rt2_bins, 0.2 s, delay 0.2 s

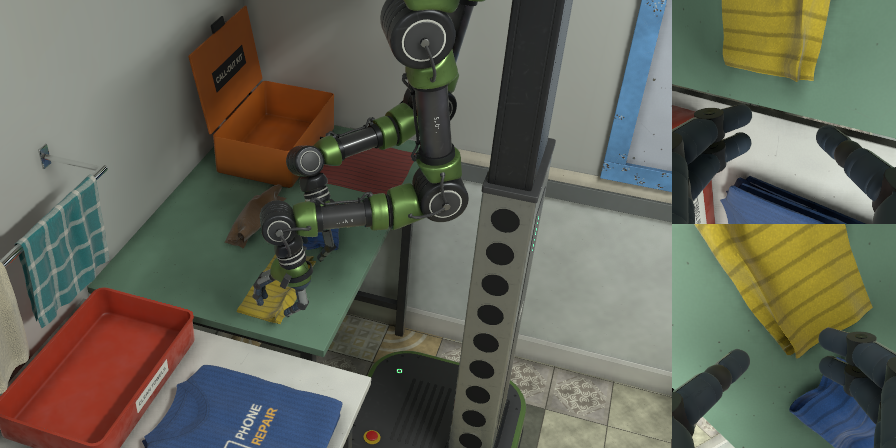R 337 113 73, 18 -1 -98, 90 -40 16, 50, tips 0 -34 146, 12 33 147, -12 33 147. L 332 346 87, 36 -1 -93, -93 -1 -36, 47, tips 0 33 146, 12 -31 147, -12 -31 147. Base. Camera -278 1647 1401, 27 -75 -60, -94 -34 1

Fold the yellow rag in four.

0 131 135 127 130 130 102 142 128 127 128 128 129 128 128 129 128 130 138 132 129 125 128 152 128 129 128 128 127 128 128 127 128 128 128 128
